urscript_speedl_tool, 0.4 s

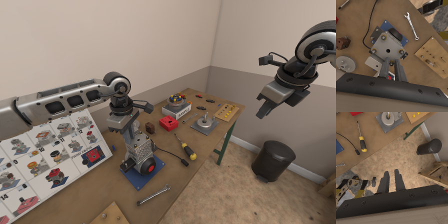R 300 224 332, 6 95 29, 87 -20 46, 15. L -141 342 341, 1 100 0, -28 0 -96, 15. Base. Camera 541, 0 55 83, 100 0 0

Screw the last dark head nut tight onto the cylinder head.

speedl(in_tool([0.000, 0.000, 0.000, 0.00, 0.00, 0.00]), a=5) # right
rq_move(220) # right
speedl(in_tool([0.000, 0.005, 0.001, -0.01, 0.00, 0.87]), a=5) # left
rq_move(254) # left
set_base([0.000, 0.000, 0.000])
